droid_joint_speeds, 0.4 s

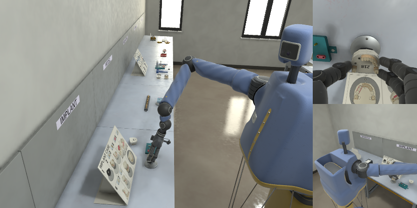R joints 92 52 -122 119 -51 -29 57, 682 -291 76, 32 3 -95, -4 100 2, 57, tips 0 -40 176, 15 40 178, -15 39 178. Torso joints 821. Base. Camera 607 1045 1139, 3 -89 -45, -100 -6 4

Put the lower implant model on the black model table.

[-0.02, 0.01, 0.03, 0.00, -0.01, -0.01, -0.01, 0.73, 0.000, 0.000, 0.000, 0.000, 0.000, 0.000, 0.000, 0.000, 0.000, -0.002, 0.000, 0.000, 0.000]
